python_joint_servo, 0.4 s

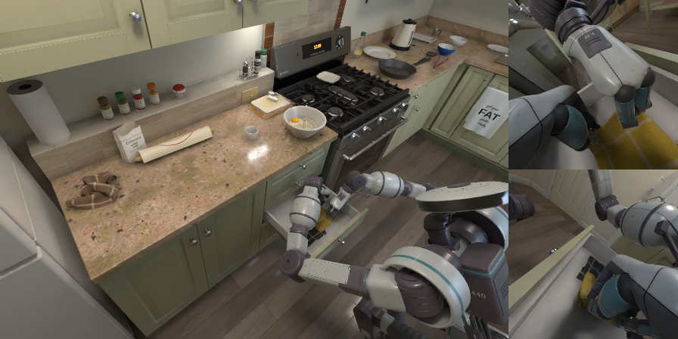R joints 74 50 -45 116 84 -66 -48, 628 -120 529, 8 8 -99, -2 100 8, 0, tips 20 47 153, 28 66 154, 3 61 155. L joints 91 19 -58 94 67 -77 -30, 724 -118 528, 0 7 -100, -2 100 7, 0, tips 21 -45 154, 30 -63 155, 6 -63 154. Torso joints 157. Base. Camera 211 848 1796, 54 -46 -71, -61 -79 4
right.servo_j([1.289, 0.880, -0.780, 2.029, 1.459, -1.146, -0.831])
right.gripper.move(0.000)
right.move_thumb(0.020, 0.047, 0.153)
right.move_index(0.028, 0.066, 0.154)
right.move_middle(0.003, 0.061, 0.155)
left.servo_j([1.591, 0.323, -1.007, 1.638, 1.167, -1.339, -0.531])
left.gripper.move(0.000)
left.move_thumb(0.021, -0.045, 0.154)
left.move_index(0.030, -0.063, 0.155)
left.move_middle(0.006, -0.063, 0.154)
torso.move(0.157)
base.move(0.000, 0.000, 0.000)

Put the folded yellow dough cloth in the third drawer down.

right.servo_j([1.254, 0.910, -0.778, 1.998, 1.464, -1.126, -0.900])
right.move_thumb(0.026, 0.084, 0.137)
right.move_index(0.029, 0.045, 0.144)
right.move_middle(0.007, 0.050, 0.148)
left.servo_j([1.568, 0.280, -1.022, 1.584, 1.139, -1.289, -0.554])
left.move_thumb(0.026, -0.083, 0.137)
left.move_index(0.028, -0.037, 0.143)
left.move_middle(0.007, -0.053, 0.149)
